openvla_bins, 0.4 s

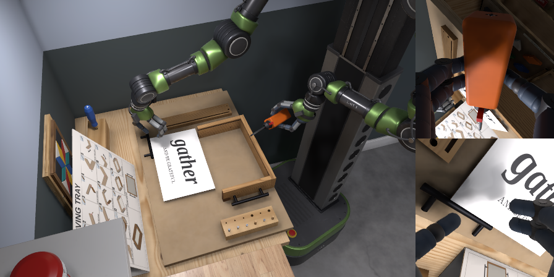R -206 -18 1346, 31 70 64, 84 11 -53, 52, tips 0 -35 132, 12 34 133, -12 34 133. L 272 -76 1350, -65 21 73, 41 90 10, 35, tips 0 27 145, 12 -25 145, -12 -25 145. Base. Camera 1951, -3 -64 -77

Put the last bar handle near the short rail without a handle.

119 123 131 126 97 100 105 128 128 128 128 128 128 128 128 128 128 128 128 128 128 128 41 128 128 128 128 128 128 128 128 128 128 128 128
